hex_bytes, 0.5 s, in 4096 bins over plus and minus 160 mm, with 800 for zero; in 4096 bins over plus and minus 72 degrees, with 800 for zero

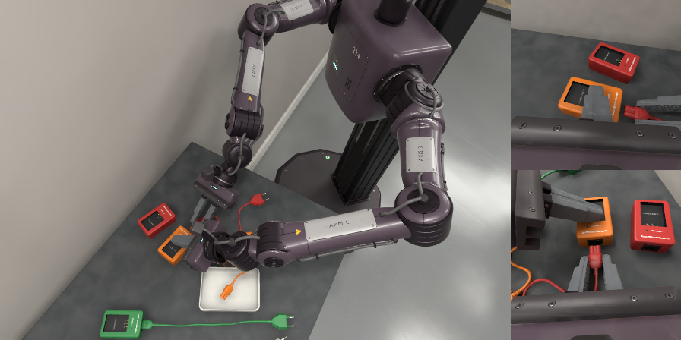R -106 837 388, -46 64 -62, -81 -1 58, 19. L -152 818 326, -77 55 33, 40 2 91, 0. Camera 854, 4 83 55, 100 -5 0

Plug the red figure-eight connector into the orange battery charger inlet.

80780880D800800800FFF7FF7FF7FF800800800FF3
